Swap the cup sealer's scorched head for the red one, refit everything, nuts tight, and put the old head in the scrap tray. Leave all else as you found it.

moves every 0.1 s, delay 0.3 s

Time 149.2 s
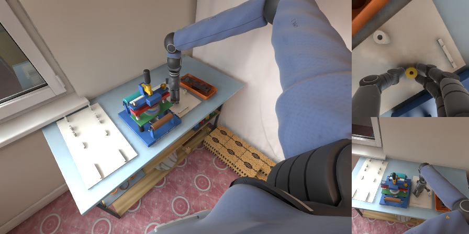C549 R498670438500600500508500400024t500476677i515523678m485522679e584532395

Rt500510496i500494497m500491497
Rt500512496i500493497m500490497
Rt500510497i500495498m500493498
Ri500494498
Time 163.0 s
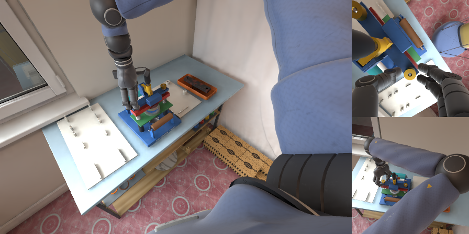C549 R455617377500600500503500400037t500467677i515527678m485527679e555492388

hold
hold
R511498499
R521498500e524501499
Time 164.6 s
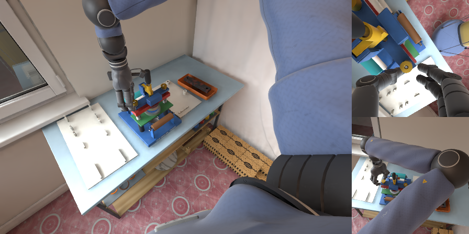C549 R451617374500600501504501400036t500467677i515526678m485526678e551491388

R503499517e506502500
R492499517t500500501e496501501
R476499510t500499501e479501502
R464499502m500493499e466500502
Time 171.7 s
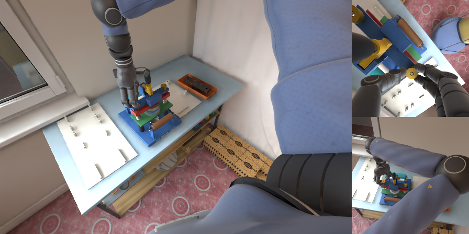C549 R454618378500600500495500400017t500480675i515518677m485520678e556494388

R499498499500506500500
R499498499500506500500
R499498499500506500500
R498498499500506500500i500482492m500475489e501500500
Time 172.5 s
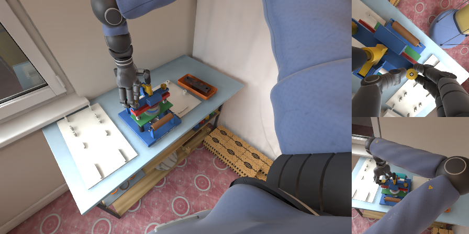C549 R455618378500600500479500402016t500480675i515516676m485521678e556494389

R498498499501511500500i500484493m500474489
R499499499500498500500
R499499499
hold
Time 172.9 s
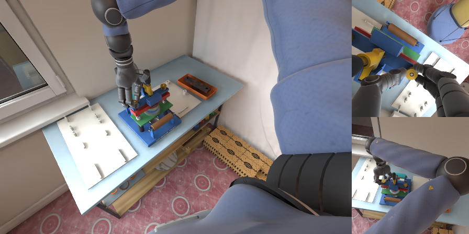C549 R455618378500600500466500406015t500480675i515515676m485521678e556495389

hold
hold
Rt500522490i500487495m500478492
Rt500509497i500495498m500491497
Rt500499500i500501500m500501500
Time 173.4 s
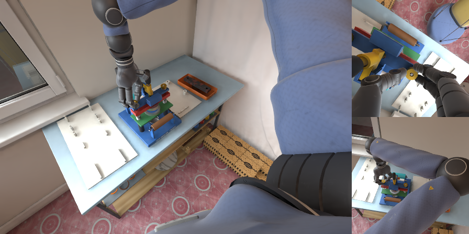C549 R455618378500600500468500405016t500480675i515516677m485522678e557495389

Rt500498500i500502500m500502500
Rt500497500i500503500m500502500
Rt500497500i500504500m500503500
Rt500495501i500508501m500504500
Ri500509501
Rt500497501i500508501m500501500
Ri500503501
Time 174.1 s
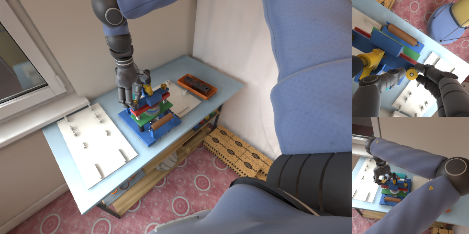C549 R455618378500600500468500405023t500477676i515519677m485525678e557495389

Rt500499500
Rt500499500i500499500
hold
hold
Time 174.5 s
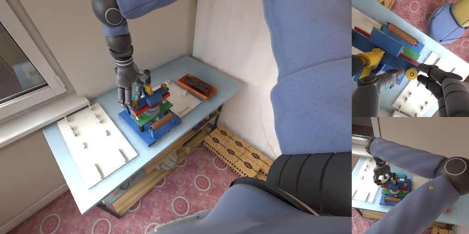C549 R455618378500600500468500405033t500472677i515528678m485528678e557495389

R500494498t500492500i500507500m500507500
R500487498t500484500i500516500m500515500
R498479498t500478500i500522500m500522500
R496472498e501485493
R488466496e494481491
R480463493e485470486
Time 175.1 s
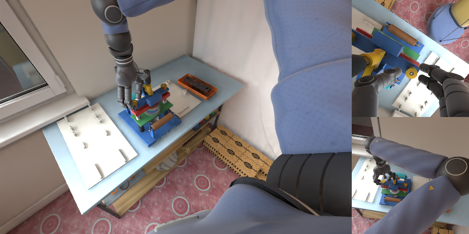C549 R455615377500600500468500405047t500464677i515534678m485534678e557494389

R478462487e482462481
R480461481e485467482
R485466478e490479487
R489473479e493487491
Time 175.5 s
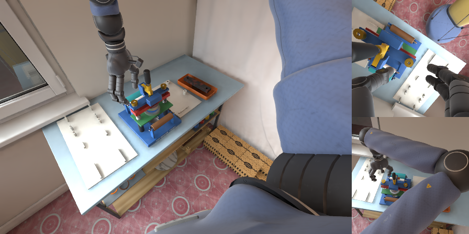C549 R450602376500600500467500405079t500449677i515550678m485550678e554484384

R493482483e495492494
R495489489
R497495494
hold
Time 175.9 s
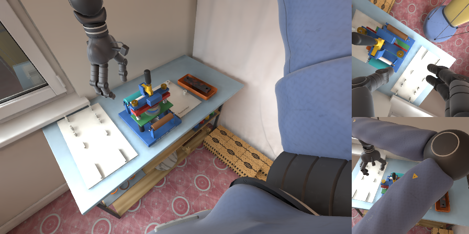C549 R444588368500600500467500405079t500448677i515550678m485550678e549473378

hold
R500498498
hold
hold
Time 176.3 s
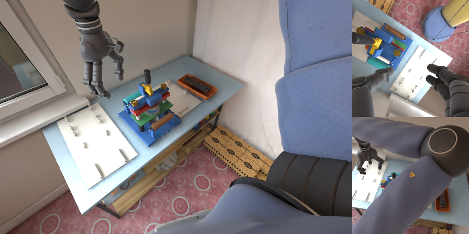C549 R443585366500600500467500405079t500448677i515550678m485550678e548471376

hold
hold
hold
hold
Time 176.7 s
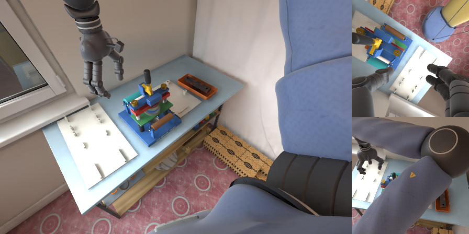C549 R443585366500600500467500405079t500448677i515550678m485550678e548471376

hold
hold
hold
hold
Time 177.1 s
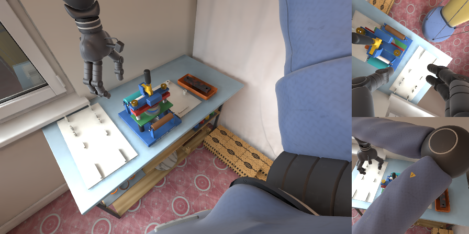C549 R443585366500600500467500405079t500448677i515550678m485550678e548471376

hold
hold
hold
hold
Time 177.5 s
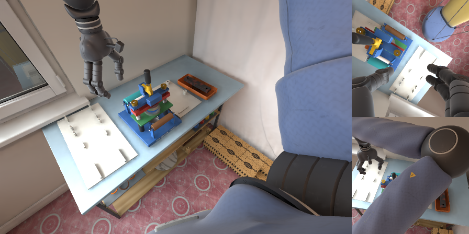C549 R443585366500600500467500405079t500448677i515550678m485550678e548471376

done
